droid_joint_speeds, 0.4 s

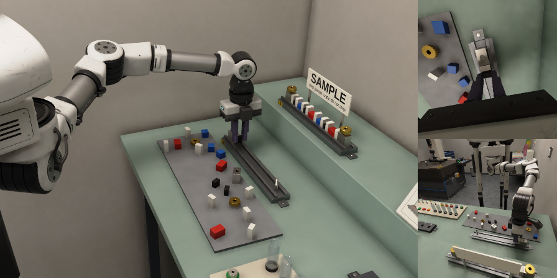R joints -40 101 103 74 76 81 -101, 860 40 54, 1 0 -100, 94 -35 1, 19. Torso joints 630. Base. Camera 5 -752 751, 58 63 -52, 74 -67 1

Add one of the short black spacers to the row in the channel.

[0.01, -0.05, 0.03, -0.02, 0.03, -0.04, 0.01, 0.90, 0.000, 0.000, 0.000, 0.000]
